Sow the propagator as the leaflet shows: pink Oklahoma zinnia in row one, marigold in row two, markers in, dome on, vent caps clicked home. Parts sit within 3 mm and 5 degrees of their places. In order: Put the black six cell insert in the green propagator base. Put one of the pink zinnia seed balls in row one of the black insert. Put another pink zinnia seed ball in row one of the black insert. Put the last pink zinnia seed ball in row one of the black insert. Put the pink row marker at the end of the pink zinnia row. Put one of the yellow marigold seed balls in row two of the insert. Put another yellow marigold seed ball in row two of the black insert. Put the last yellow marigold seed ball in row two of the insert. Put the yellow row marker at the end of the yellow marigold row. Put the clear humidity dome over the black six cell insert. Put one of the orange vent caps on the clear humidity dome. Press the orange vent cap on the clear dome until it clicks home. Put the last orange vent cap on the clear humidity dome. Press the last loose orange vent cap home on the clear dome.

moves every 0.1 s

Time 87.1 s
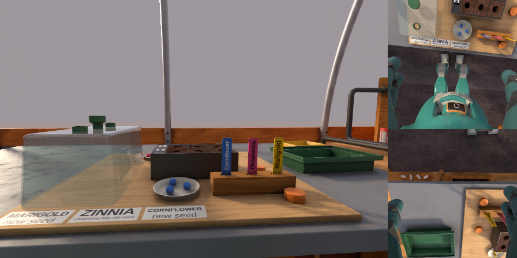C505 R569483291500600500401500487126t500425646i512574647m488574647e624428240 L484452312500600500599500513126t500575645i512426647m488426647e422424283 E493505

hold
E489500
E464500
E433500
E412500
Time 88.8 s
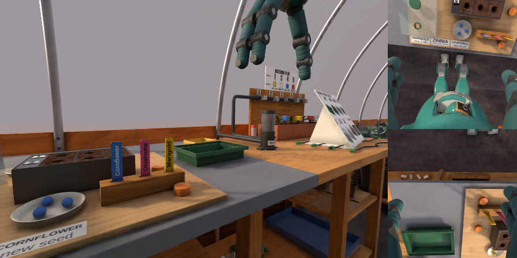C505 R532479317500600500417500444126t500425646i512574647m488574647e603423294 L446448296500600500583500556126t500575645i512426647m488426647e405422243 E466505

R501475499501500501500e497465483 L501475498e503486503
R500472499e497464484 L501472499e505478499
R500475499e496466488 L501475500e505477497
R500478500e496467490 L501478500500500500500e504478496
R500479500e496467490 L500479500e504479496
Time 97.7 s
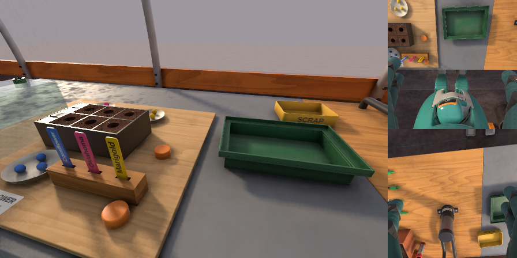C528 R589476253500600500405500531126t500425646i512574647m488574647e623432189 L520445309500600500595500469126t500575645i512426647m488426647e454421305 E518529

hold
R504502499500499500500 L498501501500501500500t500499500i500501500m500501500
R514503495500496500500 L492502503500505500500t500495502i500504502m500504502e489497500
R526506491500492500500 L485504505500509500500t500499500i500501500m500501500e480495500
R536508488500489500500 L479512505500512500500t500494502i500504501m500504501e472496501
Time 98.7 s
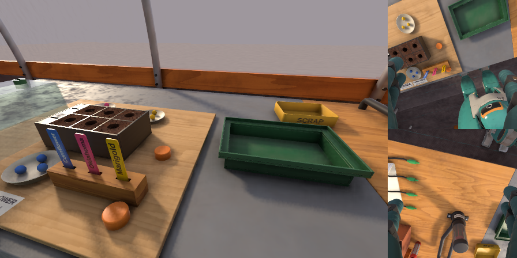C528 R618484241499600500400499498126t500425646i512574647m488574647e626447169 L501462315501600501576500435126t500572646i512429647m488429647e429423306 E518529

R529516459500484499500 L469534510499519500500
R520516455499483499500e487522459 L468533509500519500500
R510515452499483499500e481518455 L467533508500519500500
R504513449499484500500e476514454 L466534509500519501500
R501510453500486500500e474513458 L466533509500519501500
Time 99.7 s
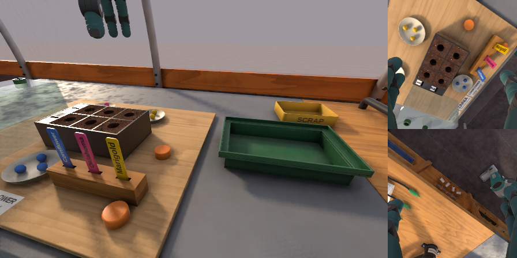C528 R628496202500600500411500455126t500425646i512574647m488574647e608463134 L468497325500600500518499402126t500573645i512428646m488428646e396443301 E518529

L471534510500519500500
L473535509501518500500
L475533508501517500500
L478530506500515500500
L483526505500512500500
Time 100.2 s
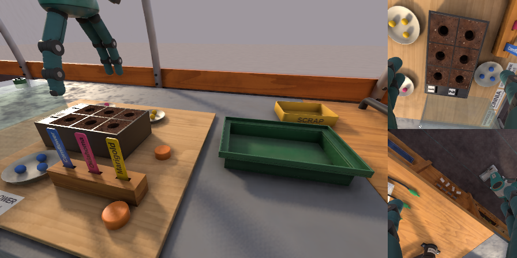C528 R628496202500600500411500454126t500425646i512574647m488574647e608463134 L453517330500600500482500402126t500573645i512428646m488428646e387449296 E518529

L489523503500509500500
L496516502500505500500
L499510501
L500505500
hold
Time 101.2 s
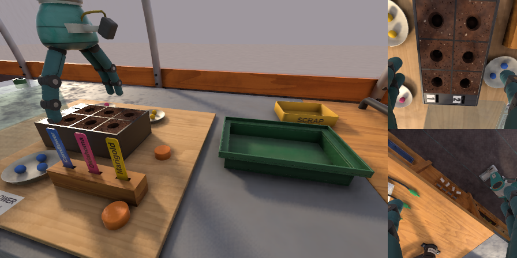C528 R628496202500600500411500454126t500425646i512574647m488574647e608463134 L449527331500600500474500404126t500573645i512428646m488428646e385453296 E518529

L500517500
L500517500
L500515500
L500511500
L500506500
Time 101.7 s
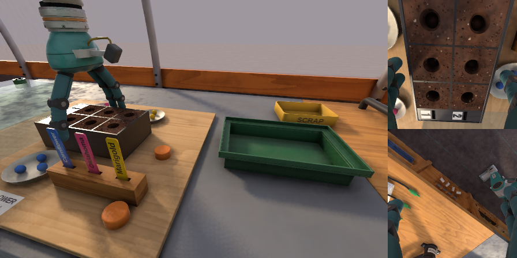C528 R628496202500600500411500454126t500425646i512574647m488574647e608463134 L449536330499600501474500404126t500573645i512428646m488428646e386456297 E518529

hold
hold
hold
Lt500491500i500509500m500509500
Lt500488500i500512500m500512500
Lt500489500i500512500m500512500
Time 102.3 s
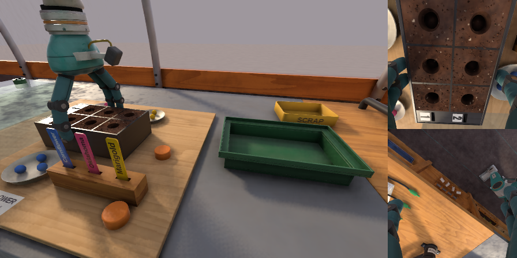C528 R628496202500600500411500454126t500425646i512574647m488574647e608463134 L449536330500600501474500404108t500563646i512438647m488438647e386456297 E518529

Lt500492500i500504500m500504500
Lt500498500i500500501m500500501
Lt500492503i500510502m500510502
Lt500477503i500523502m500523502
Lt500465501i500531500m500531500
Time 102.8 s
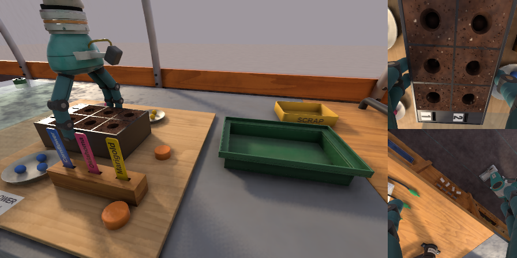C528 R628496202500600500411500454126t500425646i512574647m488574647e608463134 L449536330499600500474500404102t500561647i512441648m488441648e386456297 E518529

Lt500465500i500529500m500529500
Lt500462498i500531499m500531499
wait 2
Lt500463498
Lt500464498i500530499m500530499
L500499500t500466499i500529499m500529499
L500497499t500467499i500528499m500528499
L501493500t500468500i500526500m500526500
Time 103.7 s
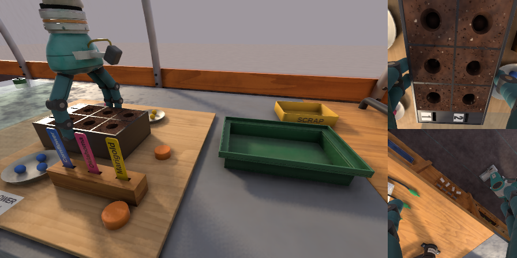C528 R628496202500600500411500454126t500425646i512574647m488574647e608463134 L449536330499600500474500404101t500561646i512442647m488442647e386456297 E518529

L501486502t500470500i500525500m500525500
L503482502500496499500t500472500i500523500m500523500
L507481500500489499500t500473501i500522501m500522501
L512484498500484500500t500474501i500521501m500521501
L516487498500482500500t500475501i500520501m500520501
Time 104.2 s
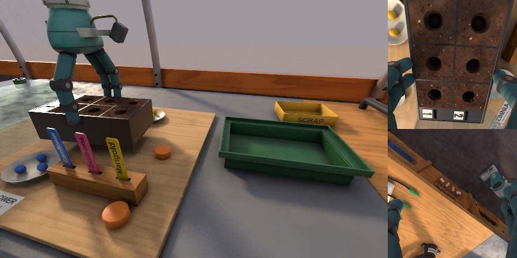C528 R628496202500600500411500454126t500425646i512574647m488574647e608463134 L452528330500600500487500401102t500561646i512442647m488442647e387454297 E518529

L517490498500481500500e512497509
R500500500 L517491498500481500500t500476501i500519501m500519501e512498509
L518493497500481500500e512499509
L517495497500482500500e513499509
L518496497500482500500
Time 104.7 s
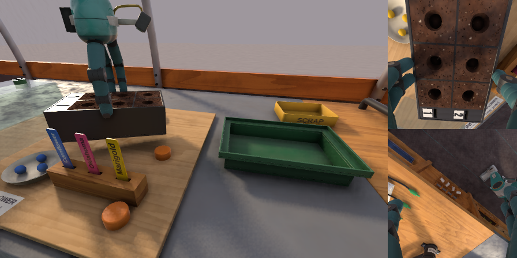C528 R628496202500600500411500454126t500425646i512574647m488574647e608463134 L461524329500600500523501403102t500561646i512442647m488442647e393453302 E518529

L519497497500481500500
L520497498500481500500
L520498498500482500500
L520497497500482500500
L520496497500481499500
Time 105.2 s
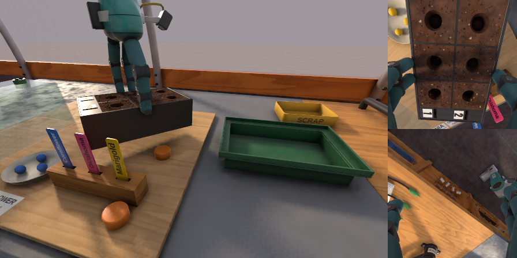C528 R628496202500600500411500454126t500425646i512574647m488574647e608463134 L472523327499600500555501416102t500561646i512442647m488442647e401454307 E518529

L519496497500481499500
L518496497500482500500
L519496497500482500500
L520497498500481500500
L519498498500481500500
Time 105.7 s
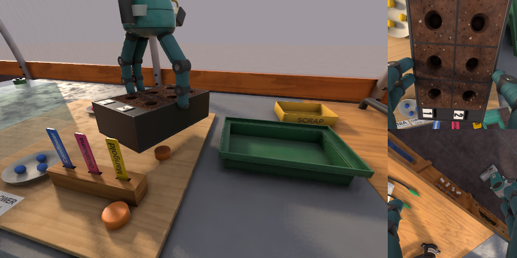C528 R628496202500600500411500454126t500425646i512574647m488574647e608463134 L483522326500600500582500443102t500561646i512442647m488442647e410455311 E518529

L519497498500481500500e517497506
L519497498500481500500e518497506
L520497498500482500500e517497505
L520498497500482500500e518500505
L520498497501482499500e517500504
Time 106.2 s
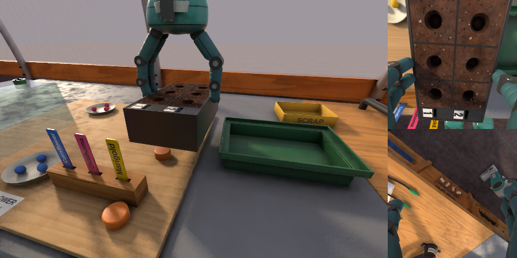C528 R628496202500600500411500454126t500425646i512574647m488574647e608463134 L493521325500600500596500472102t500561646i512442647m488442647e420455314 E518529

L518500496500481499500
L518498497500481500500
L518498497500482500500
L520498498500481500500
L520498498500481500500
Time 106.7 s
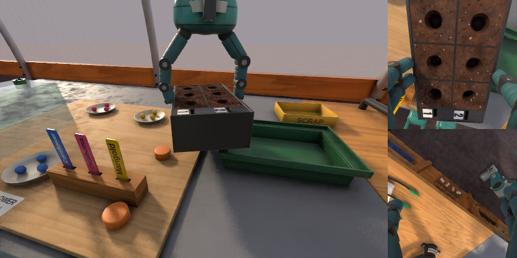C528 R628496202500600500411500454126t500425646i512574647m488574647e608463134 L503521323500600500600500507102t500561646i512442647m488442647e429455316 E518529

L519499498500482500500
L518499497500482500500
L519498496501482500500
L520498497501482500500
L520498497500481499500
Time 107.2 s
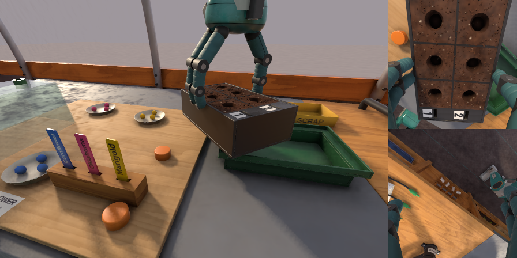C528 R628496202500600500411500454126t500425646i512574647m488574647e608463134 L515521322500600500590500544102t500561646i512442647m488442647e440456317 E518529

L519498498500481499500
L518497498500482500500
L518497497500482500500
L519498497500481500500
L520498498500481500500
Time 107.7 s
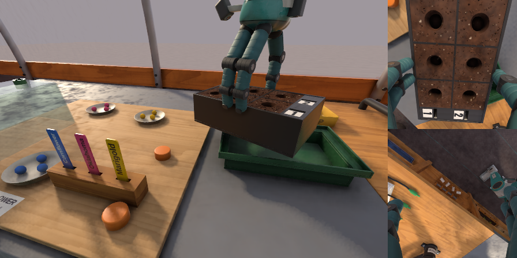C528 R628496202500600500411500454126t500425646i512574647m488574647e608463134 L525520321500600500568500573102t500561646i512442647m488442647e450456316 E518529

L519499498500482500500
L519499498501482499500e518497497
L518500498501482499500e518498497
L518501498500481500500e518499496
L517503498500481500500
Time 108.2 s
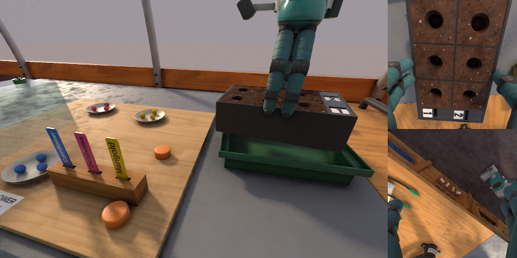C528 R628496202500600500411500454126t500425646i512574647m488574647e608463134 L535521320500600500539500592102t500561646i512442647m488442647e460455315 E518529

L514506497500484500500
L510512498500487499500
L505514499500491499500
L502510500
L500505499500499500500
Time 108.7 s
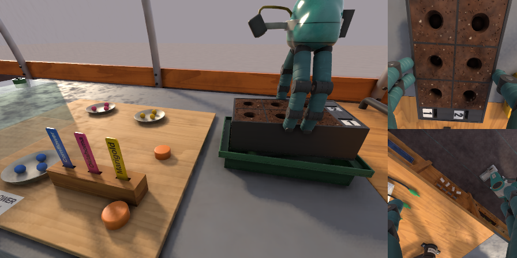C528 R628496202500600500411500454126t500425646i512574647m488574647e608463134 L539526319500600500522500597102t500561646i512442647m488442647e465458313 E518529

L500502499
hold
hold
L501498500500500503500
L502497499499500505500
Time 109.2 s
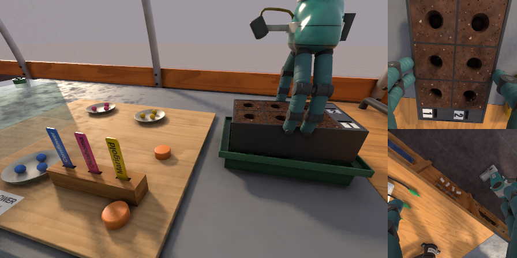C528 R628496202500600500411500454126t500425646i512574647m488574647e608463134 L539527319497600500522501598102t500561646i512442647m488442647e466458313 E518529

L502497499499500504500
hold
hold
hold
hold
L500500500
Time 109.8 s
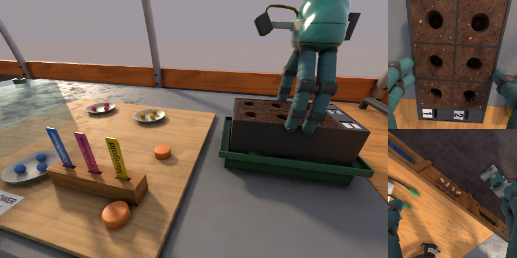C528 R628496202500600500411500454126t500425646i512574647m488574647e608463134 L539526319495600499522502597102t500561646i512442647m488442647e468458312 E518529

L500503500
L500505500
L500506500
L500505500
L500505500
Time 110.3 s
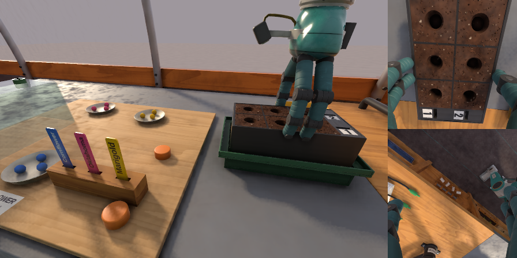C528 R628496202500600500411500454126t500425646i512574647m488574647e608463134 L539529319495600499522502597102t500561646i512442647m488442647e468460312 E518529

L500505501
L500505501
L500505500
L500505499
L500505499
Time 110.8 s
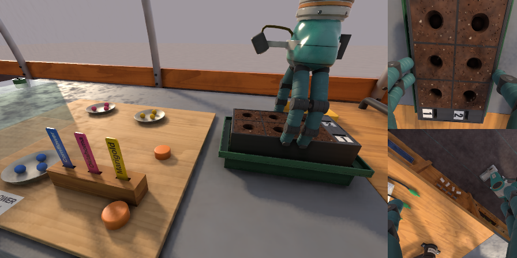C528 R628496202500600500411500454126t500425646i512574647m488574647e608463134 L539533319495600499522502598102t500561646i512442647m488442647e469462312 E518529

L500504500
L500502500
hold
hold
hold
L500499500500499500500
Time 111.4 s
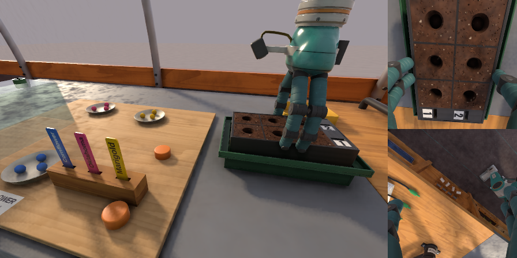C528 R628496202500600500411500454126t500425646i512574647m488574647e608463134 L539534319495600499522502598102t500561646i512442647m488442647e469463312 E518529

L500500499
hold
L500500500
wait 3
L500499500t500488502i500509501m500509501
L500498500t500499500i500500501m500500501
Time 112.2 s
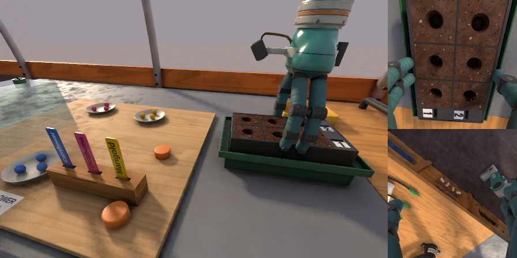C528 R628496202500600500411500454126t500425646i512574647m488574647e608463134 L539535319495600499521502598103t500562646i512442647m488442647e469463312 E518529

Lt500501500i500498500m500498500
L500496500t500502500i500497500m500498500
L500490500t500504500i500497500m500497500
L499484501t500507500i500492500m500493500
L491481505500502501500m500492500
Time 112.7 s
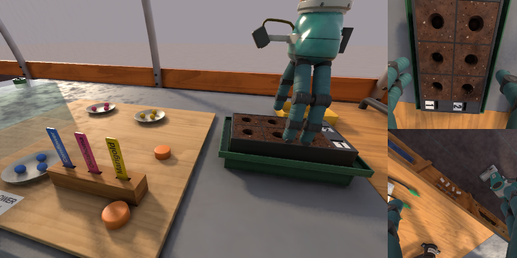C528 R628496202500600500411500454126t500425646i512574647m488574647e608463134 L539529319495600499522502598116t500569646i512435647m488435647e468461312 E518529

L481480509500504500500i500495500
L469483514500505500500
L459487518500506500500
L455490519500507499500
L454491520500508499500
